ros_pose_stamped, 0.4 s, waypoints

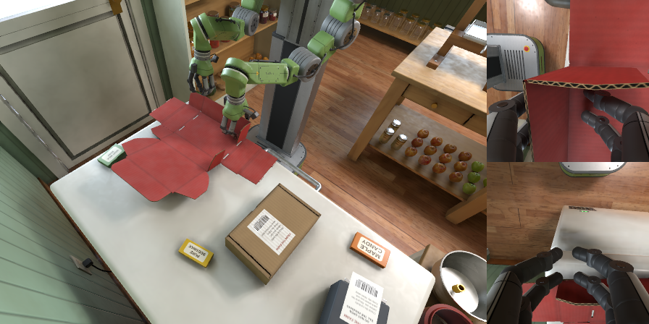R 416 -165 927, 17 0 -98, -2 100 0, 11, tips 18 -14 147, 18 14 147, -18 15 147, -18 -15 147. L 474 66 908, -3 0 -100, 100 1 -3, 36, tips 18 27 147, 18 -26 147, -18 -26 147, -18 26 147. Base. Camera 1011 468 1623, -49 -32 -81, -61 79 5
right_pose: {position: {x: 0.4161, y: -0.1647, z: 0.9274}, orientation: {x: -0.008, y: 0.996, z: 0.001, w: 0.087}}
right_gripper: {position: 0.0111}
right_thumb: {thumb_x: 0.0183, thumb_y: -0.0136, thumb_z: 0.1466}
right_index: {index_x: 0.0184, index_y: 0.0135, index_z: 0.1471}
right_middle: {middle_x: -0.0184, middle_y: 0.0150, middle_z: 0.1465}
right_ring: {ring_x: -0.0184, ring_y: -0.0149, ring_z: 0.1468}
left_pose: {position: {x: 0.4737, y: 0.0660, z: 0.9084}, orientation: {x: -0.704, y: -0.710, z: 0.013, w: 0.010}}
left_gripper: {position: 0.0364}
left_thumb: {thumb_x: 0.0183, thumb_y: 0.0267, thumb_z: 0.1467}
left_index: {index_x: 0.0184, index_y: -0.0257, index_z: 0.1465}
left_middle: {middle_x: -0.0184, middle_y: -0.0259, middle_z: 0.1466}
left_ring: {ring_x: -0.0184, ring_y: 0.0263, ring_z: 0.1466}
base: {forward: 0.0000, left: 0.0000, turn_left: 0.000}

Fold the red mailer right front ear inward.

right_pose: {position: {x: 0.4691, y: -0.1697, z: 0.9381}, orientation: {x: -0.009, y: 0.992, z: 0.091, w: 0.091}}
right_gripper: {position: 0.0000}
right_thumb: {thumb_x: 0.0182, thumb_y: -0.0055, thumb_z: 0.1466}
right_index: {index_x: 0.0184, index_y: 0.0045, index_z: 0.1467}
right_middle: {middle_x: -0.0184, middle_y: 0.0075, middle_z: 0.1467}
right_ring: {ring_x: -0.0184, ring_y: -0.0065, ring_z: 0.1468}
left_pose: {position: {x: 0.4716, y: 0.0671, z: 0.8973}, orientation: {x: -0.704, y: -0.710, z: 0.021, w: 0.023}}
left_gripper: {position: 0.0408}
left_thumb: {thumb_x: 0.0183, thumb_y: 0.0309, thumb_z: 0.1477}
left_index: {index_x: 0.0184, index_y: -0.0258, index_z: 0.1464}
left_middle: {middle_x: -0.0184, middle_y: -0.0258, middle_z: 0.1465}
left_ring: {ring_x: -0.0184, ring_y: 0.0355, ring_z: 0.1495}
base: {forward: 0.0000, left: -0.0001, turn_left: 0.000}
